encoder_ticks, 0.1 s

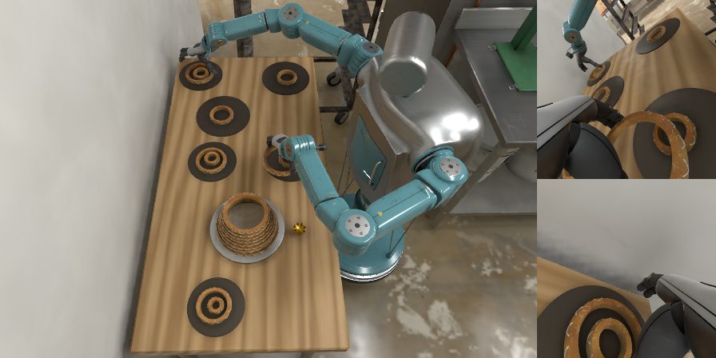R joints 109 60 -121 51 81 -45 47, 597 -642 917, 2 -1 -100, 71 -71 2, 96, tips 15 -36 107, 21 130 107, 4 131 108. L joints 100 21 -89 109 82 -53 13, 419 -67 970, 1 -2 -100, -22 98 -3, 96, tips 16 23 117, 21 -111 121, 4 -111 124. Torso joints 259. Base. Camera 679 612 1976, -16 -51 -84, -96 29 1
3289,2735,671,2632,2970,1533,2578,96,15,-36,107,21,130,107,4,131,108,3182,2283,1033,3286,2980,1444,2200,96,16,23,117,21,-111,121,4,-111,124,259,0,0,2048

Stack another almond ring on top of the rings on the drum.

3288,2734,671,2631,2970,1533,2578,96,15,-37,106,21,130,107,4,131,108,3216,2339,1056,3276,3008,1414,2220,96,15,13,121,21,-104,123,4,-103,125,260,0,0,2048
